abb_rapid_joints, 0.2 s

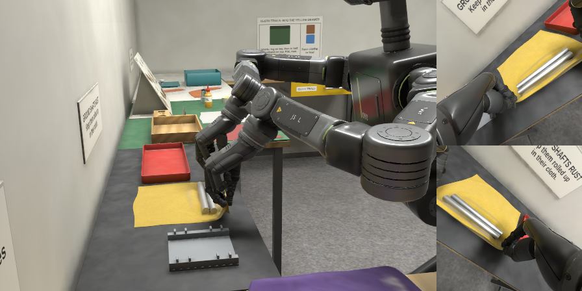R joints 105 27 -98 112 -125 77 -96, 511 -27 841, 0 0 -100, 99 13 0, 0, tips 14 37 125, 24 45 124, 7 49 125, -10 43 56, -22 42 51. L joints 87 53 -77 123 51 -82 68, 499 186 842, 0 0 -100, -100 2 0, 0, tips 15 -37 126, 25 -48 125, 8 -50 127, -10 -43 56, -22 -42 51. Torso joints 179. Base. Camera 571 1098 1212, -7 -96 -26, -100 8 -3
T_ROB_R: MoveAbsJ [104.5,26.8,-97.7,111.7,-125.1,77.0,-96.1], vmax, fine, tool0;
T_ROB_R: g_MoveTo 0.0;
T_ROB_R: Set_thumb [13.7,36.7,125.1];
T_ROB_R: Set_index [24.2,45.4,124.0];
T_ROB_R: Set_middle [6.6,48.9,125.2];
T_ROB_R: Set_ring [-10.0,42.8,55.8];
T_ROB_R: Set_little [-21.8,41.6,50.7];
T_ROB_L: MoveAbsJ [86.6,53.4,-76.7,123.2,50.7,-82.2,68.1], vmax, fine, tool0;
T_ROB_L: g_MoveTo 0.0;
T_ROB_L: Set_thumb [14.7,-37.4,126.4];
T_ROB_L: Set_index [24.7,-47.6,124.9];
T_ROB_L: Set_middle [8.4,-49.6,126.6];
T_ROB_L: Set_ring [-10.1,-42.6,55.9];
T_ROB_L: Set_little [-21.9,-41.7,50.7];
Set_torso [178.6];
Set_base [0.0,0.0,0.0];

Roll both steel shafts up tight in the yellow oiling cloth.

T_ROB_R: MoveAbsJ [104.5,26.8,-97.7,111.7,-125.1,76.9,-96.1], vmax, fine, tool0;
T_ROB_R: Set_thumb [16.0,55.4,118.7];
T_ROB_R: Set_index [21.5,40.3,121.9];
T_ROB_R: Set_middle [5.7,42.6,121.6];
T_ROB_R: Set_ring [-9.9,42.4,55.9];
T_ROB_R: Set_little [-21.4,41.4,50.9];
T_ROB_L: MoveAbsJ [86.5,53.3,-76.7,123.1,50.7,-82.1,68.1], vmax, fine, tool0;
T_ROB_L: Set_thumb [16.4,-59.8,119.1];
T_ROB_L: Set_index [21.6,-40.6,122.1];
T_ROB_L: Set_middle [5.6,-39.8,121.5];
T_ROB_L: Set_ring [-10.3,-42.9,55.7];
T_ROB_L: Set_little [-21.4,-41.5,50.9];
